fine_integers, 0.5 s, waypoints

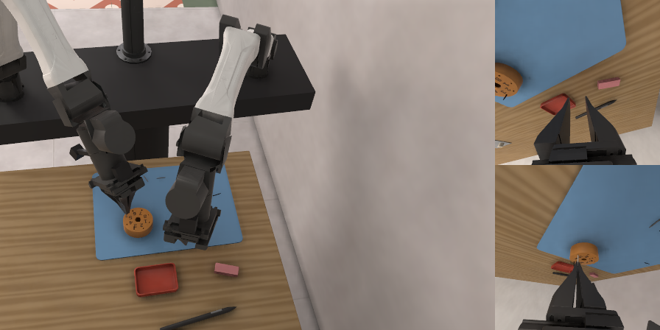R 428 -89 854, 53 30 -79, -47 88 2, 1. L 532 30 858, 36 -13 -92, 47 88 6, 28. Camera 1024 -130 1732, -58 28 -77, 28 95 14
42769,-8926,85366,-5970,24292,2237,51,53166,3012,85774,6791,26661,-554,2757

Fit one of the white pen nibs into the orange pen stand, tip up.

42704,-8967,84487,-6008,24444,2189,0,53163,3008,85780,6784,26672,-560,2757
